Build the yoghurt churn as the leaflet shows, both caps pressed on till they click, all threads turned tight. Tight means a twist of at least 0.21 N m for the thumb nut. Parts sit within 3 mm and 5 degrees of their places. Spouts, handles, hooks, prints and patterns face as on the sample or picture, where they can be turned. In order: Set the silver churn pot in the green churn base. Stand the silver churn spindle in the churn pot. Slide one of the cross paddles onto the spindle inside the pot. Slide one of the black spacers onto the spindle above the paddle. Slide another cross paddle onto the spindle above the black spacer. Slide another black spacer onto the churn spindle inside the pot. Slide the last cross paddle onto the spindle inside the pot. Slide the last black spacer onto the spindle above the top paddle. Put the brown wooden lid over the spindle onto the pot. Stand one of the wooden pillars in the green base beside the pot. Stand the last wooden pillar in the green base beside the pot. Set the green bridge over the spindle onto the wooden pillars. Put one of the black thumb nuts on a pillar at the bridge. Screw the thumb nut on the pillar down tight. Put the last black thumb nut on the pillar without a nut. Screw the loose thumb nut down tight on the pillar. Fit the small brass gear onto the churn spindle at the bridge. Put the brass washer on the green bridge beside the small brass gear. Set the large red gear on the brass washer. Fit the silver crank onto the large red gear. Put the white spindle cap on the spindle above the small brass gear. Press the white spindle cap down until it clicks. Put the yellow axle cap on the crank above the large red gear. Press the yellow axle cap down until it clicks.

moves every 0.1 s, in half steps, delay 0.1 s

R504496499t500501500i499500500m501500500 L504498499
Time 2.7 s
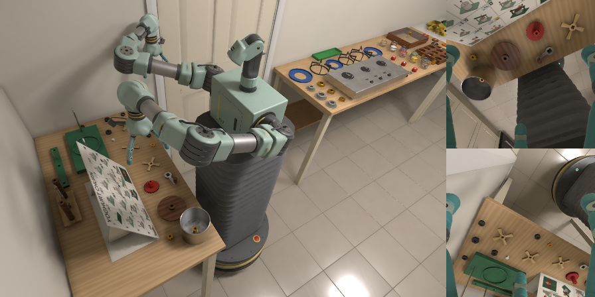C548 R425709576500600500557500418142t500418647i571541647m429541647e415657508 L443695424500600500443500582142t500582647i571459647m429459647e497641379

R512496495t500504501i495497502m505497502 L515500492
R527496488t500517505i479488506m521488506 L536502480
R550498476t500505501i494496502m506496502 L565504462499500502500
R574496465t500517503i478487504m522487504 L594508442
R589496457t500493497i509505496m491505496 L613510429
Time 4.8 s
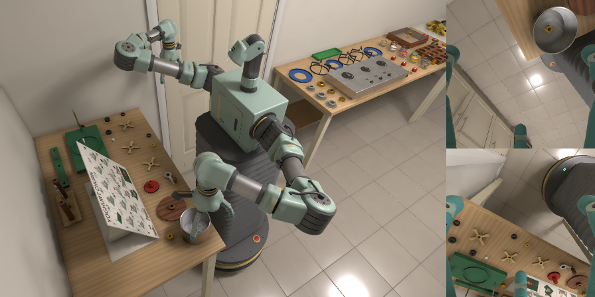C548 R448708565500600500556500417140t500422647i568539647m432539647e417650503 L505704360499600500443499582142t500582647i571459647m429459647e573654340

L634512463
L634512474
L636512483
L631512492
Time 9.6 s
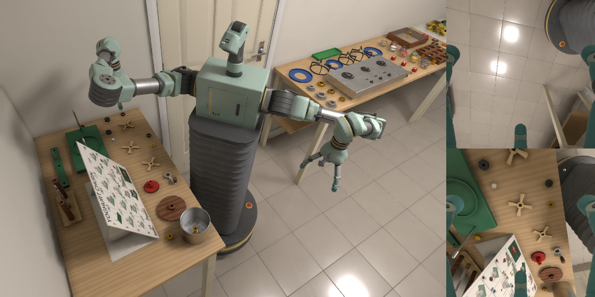C548 R395708511500600500597500474140t500422647i568539647m432539647e412650443 L615709420500600499403500525142t500582647i571459647m429459647e662682460

B497496516
B496497518
B493494534
B488489553
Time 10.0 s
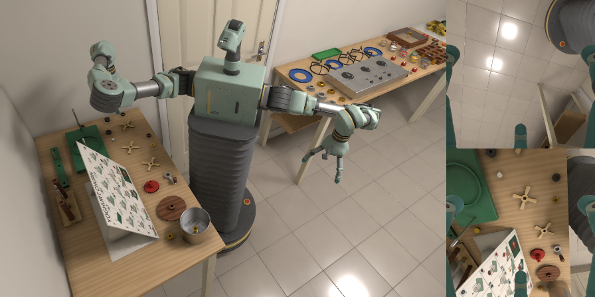C548 R393708503500600500598500481140t500422647i568539647m432539647e416650438 L619709427500600500402500519142t500582647i571459647m429459647e663682471

B485486563
B484486565
B486488558
L499498498 B489491544
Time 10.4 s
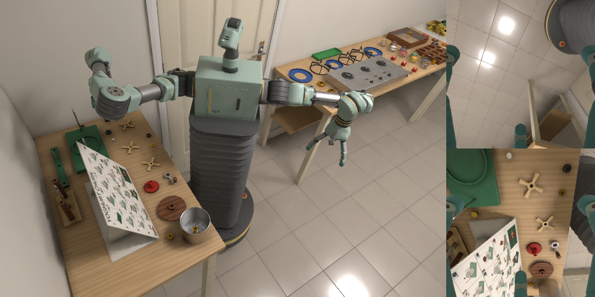C548 R392708490500600500600500497140t500422647i568539647m432539647e423649429 L626709450500600499400500503142t500582647i571459647m429459647e663683500

B494495525
B497497515
B495497522
B489495540
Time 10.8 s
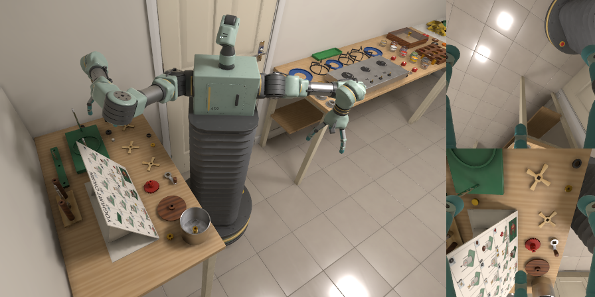C548 R392708482500600500600500506140t500422647i568539647m432539647e430650423 L629709463500600499400500494142t500582647i571459647m429459647e662682516

B483492556
B481491564
B481490563
B484492555
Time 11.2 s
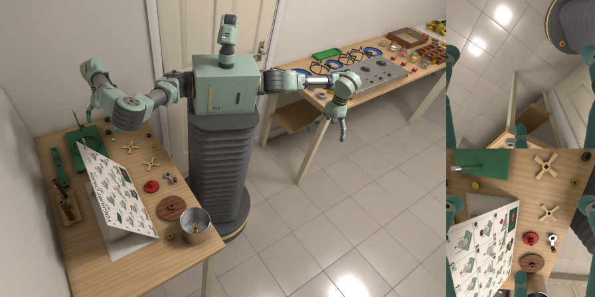C548 R395708471500600500598500519140t500422647i568539647m432539647e439649418 L632709484500600500402500481142t500582647i571459647m429459647e657683542

B489494538
B495498520
B496499514
B492499526
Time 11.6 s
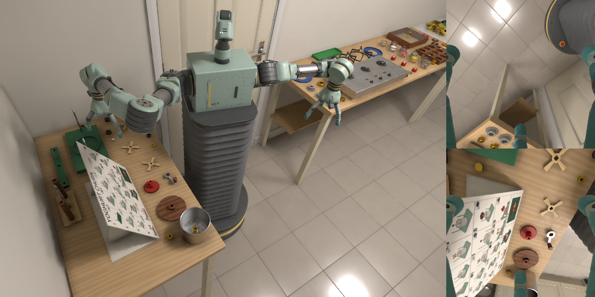C548 R398708462500600500595500530140t500422647i568539647m432539647e449650414 L632709503500600499405500470142t500582647i571459647m429459647e651682562

B486497546
B482496560
B479495565
B480496562
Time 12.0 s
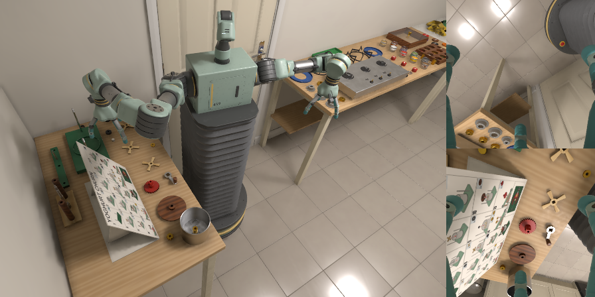C548 R404708454500600500592500540140t500422647i568539647m432539647e458649413 L632709519500600500409500460142t500582647i571459647m429459647e644683581

B484497550
B490498532
hold
hold
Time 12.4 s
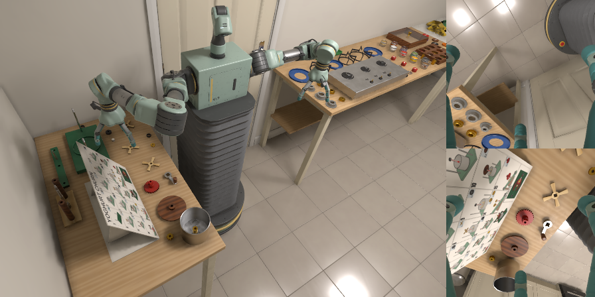C548 R411708447500600500585500552140t500422647i568539647m432539647e472650412 L628709544500600499415500447142t500582647i571459647m429459647e631682605

hold
hold
hold
hold
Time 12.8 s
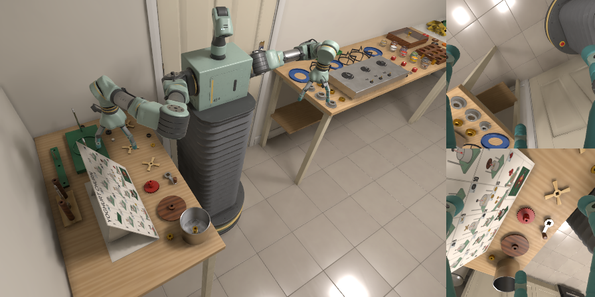C548 R412708445500600500585500553140t500422647i568539647m432539647e472650412 L629709542500600500415500447142t500582647i571459647m429459647e631682605

hold
hold
hold
hold
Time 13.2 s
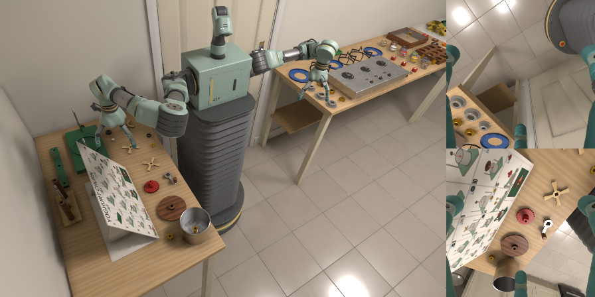C548 R411708446500600500585500553140t500422647i568539647m432539647e472650412 L628709543500600499415500447142t500582647i571459647m429459647e631682606

hold
hold
hold
Re510478509
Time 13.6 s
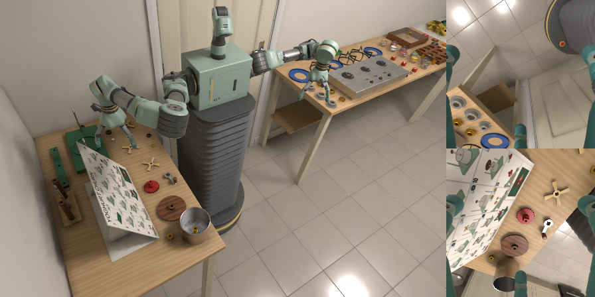C548 R411708446500600500585500553140t500422647i568539647m432539647e472650412 L628709543500600500415500447142t500582647i571459647m429459647e631682606

Re515448521
Re517420536
Re513408545
Re509404550
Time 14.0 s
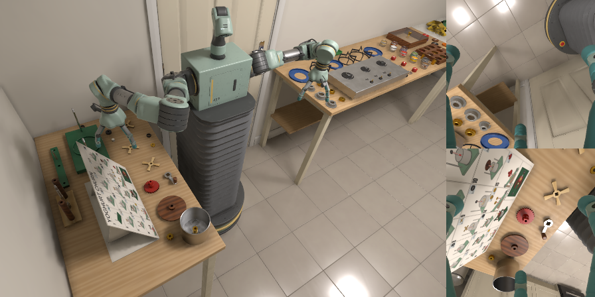C548 R411708446500600500585500553140t500422647i568539647m432539647e473643415 L628709543500600500415500447142t500582647i571459647m429459647e631682606

Re504404555
Re498406560
Re492408566
Re487412569
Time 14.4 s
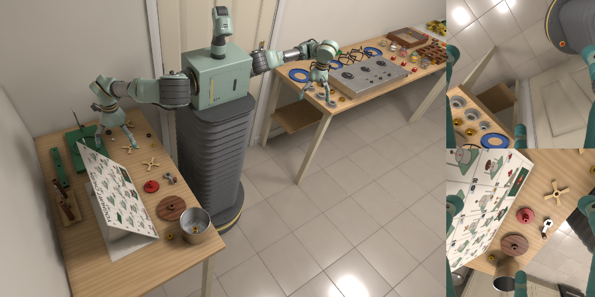C548 R411708446500600500585500553140t500422647i568539647m432539647e473627424 L628709543500600500415500447142t500582647i571459647m429459647e631682606

Re481418571
Re483442554
hold
hold
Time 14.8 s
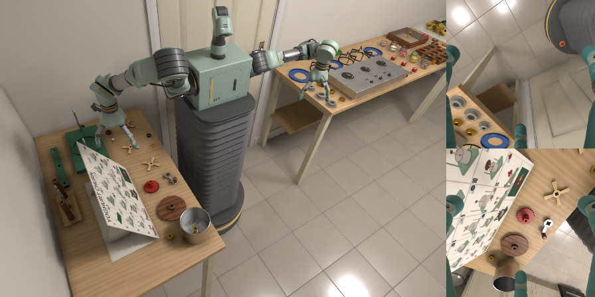C548 R411708446500600500585500553140t500422647i568539647m432539647e470613435 L628709543500600500415500447142t500582647i571459647m429459647e631682605

hold
R499500496500498500500
R507504481500490500500
R517510461500480500500
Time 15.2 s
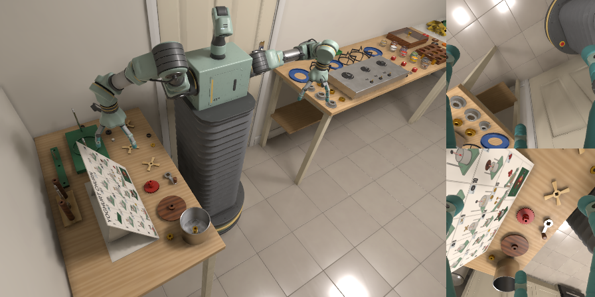C548 R411708446500600500585500553140t500422647i568539647m432539647e470612436 L628709543500600500415500447142t500582647i571459647m429459647e631682605

R535520433500466500500
R551528412500454500500
R565534399498446499500
R573536398498442499500
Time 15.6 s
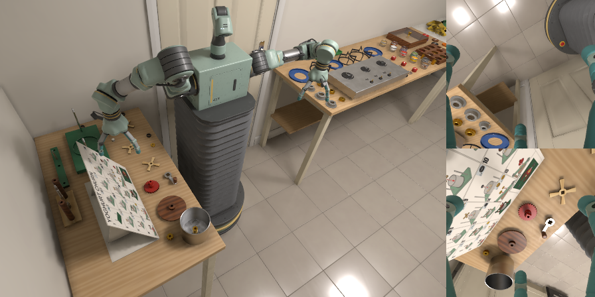C548 R416711437500600500576500565140t500422647i568539647m432539647e475615435 L628709543500600499415500447142t500582647i571459647m429459647e631682605

R581534402499442498500
R587534408501440498500
R592534413501442498500e562524500
R597534417498440499500
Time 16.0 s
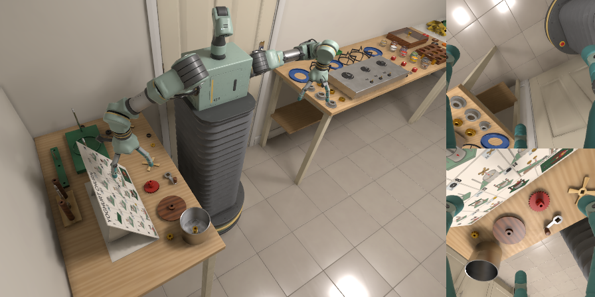C548 R429717420500600501550500586140t500422647i568539647m432539647e486619433 L628709543500600500415500447142t500582647i571459647m429459647e631682605

R600536422498442499500
R605536425498440499500
R608536430499442498500
R611534435499440498500
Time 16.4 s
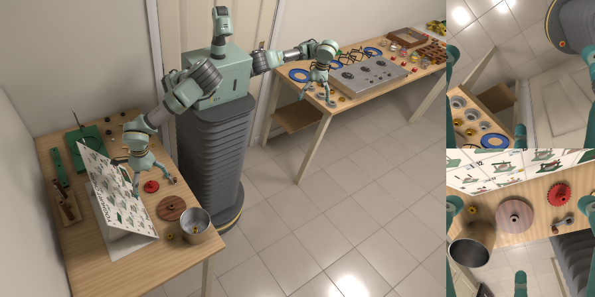C548 R445723407499600500519500598140t500422647i568539647m432539647e496624434 L628709543500600499415500447142t500582647i571459647m429459647e631682606

R612534439499442498500
R613536442500442500500
R617536445500442500500
R618536447500440500500
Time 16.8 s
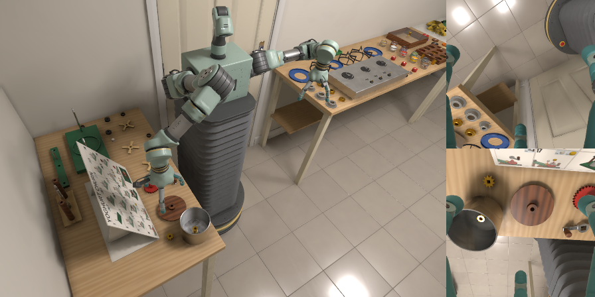C548 R464729396500600500486500599140t500422647i568539647m432539647e505629435 L628709543500600499415500447142t500582647i571459647m429459647e631682606

R613532452499442498500
R605530458499448498500
R586526465499462498500
R567520475500474500500
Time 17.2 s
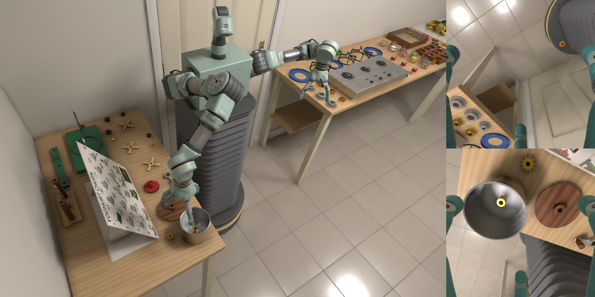C548 R483735388500600500455500589140t500422647i568539647m432539647e513635436 L628709543500600499415500447142t500582647i571459647m429459647e631682606

R542512484
hold
R502500499499498498500
hold
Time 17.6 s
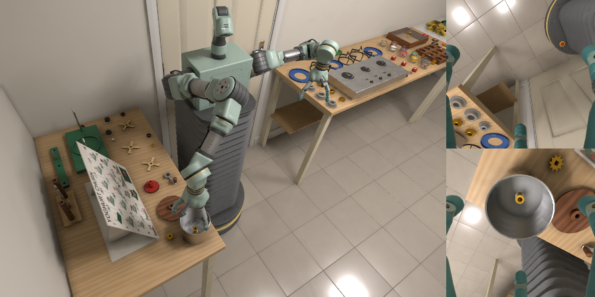C548 R493738384499600501445499583140t500422647i568539647m432539647e517639437 L628709543500600499415500447142t500582647i571459647m429459647e631682606

R496498501
hold
hold
hold
R498496499
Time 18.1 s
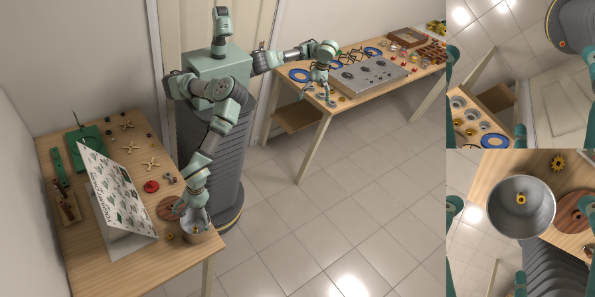C548 R493738384500600500444500583140t500422647i568539647m432539647e517639437 L628709543500600499415500447142t500582647i571459647m429459647e631682606

hold
hold
R496498499
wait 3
R496518501
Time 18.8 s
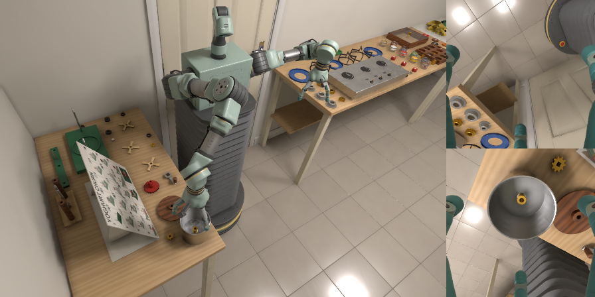C548 R493737384500600500444500583140t500422647i568539647m432539647e516639437 L628709543500600499415500447142t500582647i571459647m429459647e631682606

R495540503
R495566503
R495580503
R496586501
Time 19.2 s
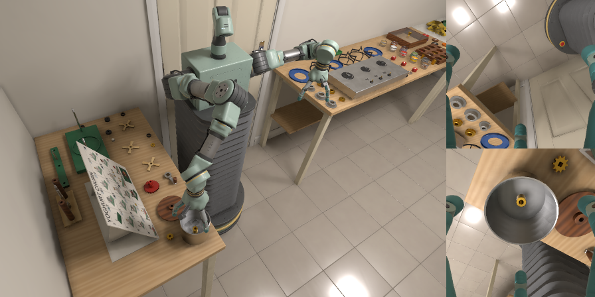C548 R493743384500600500444500583140t500422647i568539647m432539647e517642435 L628709543500600499415500447142t500582647i571459647m429459647e631682606

R496586501e512572478
R498574501
R498558501
R498538501
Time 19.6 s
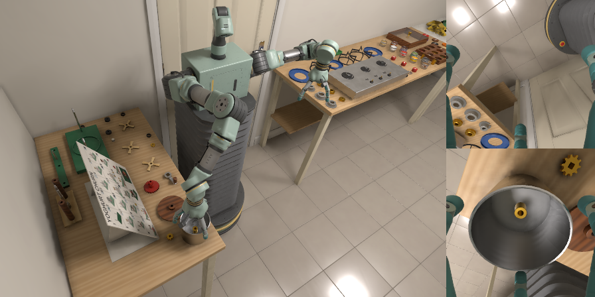C548 R492757384500600500444500583140t500422647i568539647m432539647e518652431 L628709543500600499415500447142t500582647i571459647m429459647e631683606

R498524501500500500500
hold
R498504501
hold
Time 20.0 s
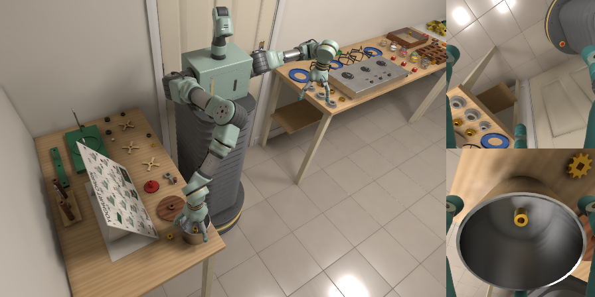C548 R493762384500600500444500583140t500422647i568539647m432539647e518656430 L628709543500600499415500447142t500582647i571459647m429459647e631683606

hold
Rt500505500i496497500m504497500
hold
Rt500505500
Rt500503500i496498500m504498500
Ri496498500m504498500
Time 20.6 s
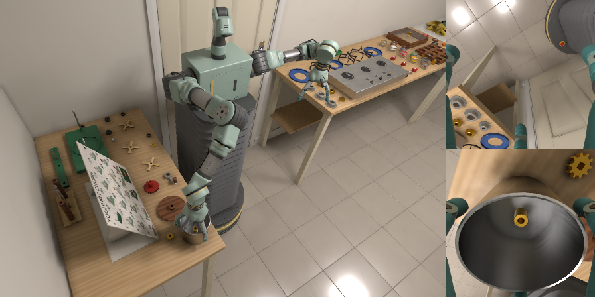C548 R493762384500600500444500583130t500428647i563536647m437536647e518657430 L628709543500600499415500447142t500582647i571459647m429459647e631683606

Rt500502500
Rt500502500i496498500m504498500
Rt500503500i496498500m504498500
Rt500503500
Rt500503500i501500500m499500500
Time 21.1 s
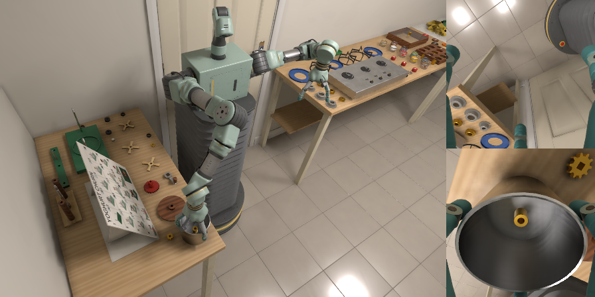C548 R493762384500600500444500583119t500431647i558534647m442534647e518657430 L628709543500600499415500447142t500582647i571459647m429459647e631683606

Rt500503500i501500500m499500500
Rt500503500
Rt500499500i499500500m501500500
Rt500513501i481490501m519490501
Rt500527499i463479497m537479497
Rt500539496i451472490m549472490
hold
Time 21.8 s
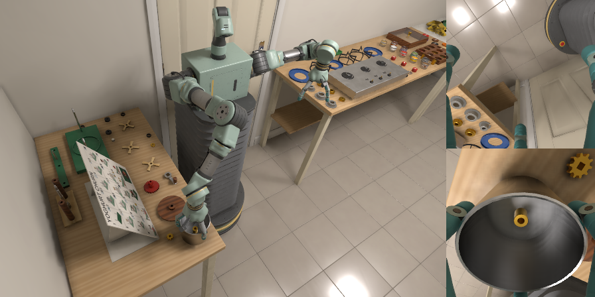C548 R493762384500600500444500583113t500436647i556532647m444532647e518657430 L628709543500600499415500447142t500582647i571459647m429459647e631683606

Rt500537496
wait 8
R495478503500504500500
R490458506500512500500
R478432513498526499500
